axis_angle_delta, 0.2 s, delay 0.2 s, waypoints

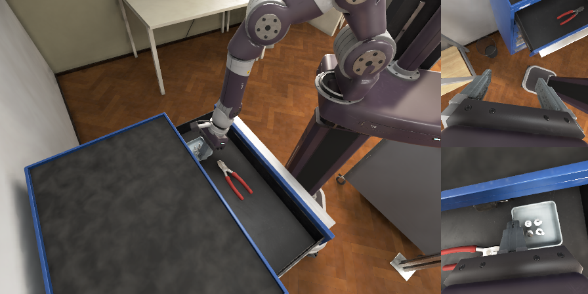R 164 -546 42, 32 -31 -90, -70 -72 -1, 2. L 430 44 295, 10 -42 -90, -99 -16 -3, 94. Camera 597 -423 724, -58 -8 -81, -21 98 5

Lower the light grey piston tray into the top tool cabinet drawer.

right position: 0.9 -0.9 -1.6; rotation: -0.95 0.13 0.30 0.6; gripper: 0.0
left position: -0.1 0.1 0.0; rotation: -0.99 -0.11 0.11 0.1
